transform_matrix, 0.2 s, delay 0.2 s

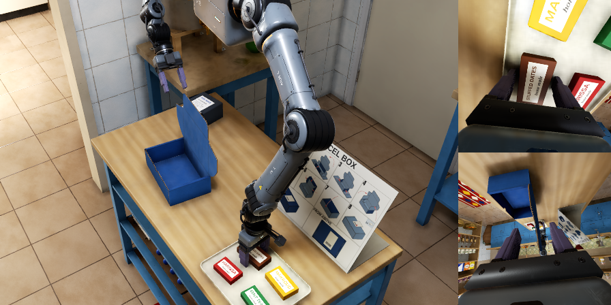R 146 -191 263, 3 71 -71, -100 1 -3, 60. L 155 437 18, 0 0 -100, 96 26 0, 74. Base. Camera 659 1280 1282, -34 -68 -65, -89 45 0
right matrix: 0.019 -0.999 0.028 0.146 -0.708 0.006 0.706 -0.191 -0.706 -0.033 -0.708 0.263; gripper: 0.060
left matrix: -0.262 0.965 -0.001 0.155 0.965 0.262 -0.002 0.437 -0.002 -0.002 -1.000 0.018; gripper: 0.074
base: 0.000 0.000 0.000

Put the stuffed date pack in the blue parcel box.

left matrix: -0.263 0.965 0.000 0.154 0.965 0.263 -0.002 0.437 -0.002 -0.001 -1.000 0.018; gripper: 0.044
